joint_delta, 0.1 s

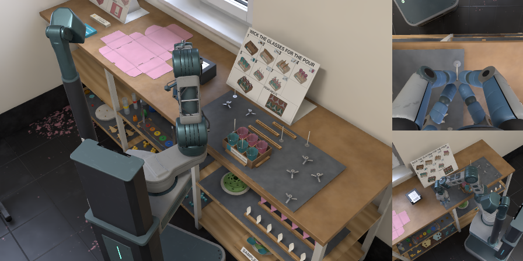R joints 29 -62 8 117 0 55 10, 482 97 109, 0 0 -100, 92 38 0, 13, tips 0 -16 158, 16 0 158, 0 16 157, -16 0 157. Torso joints 541. Base. Camera -783 -666 1385, 62 35 -70, 46 -89 -4

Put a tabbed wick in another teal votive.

R501500516513500470499501t500499500i501500499m500500500r500500500 B500500500
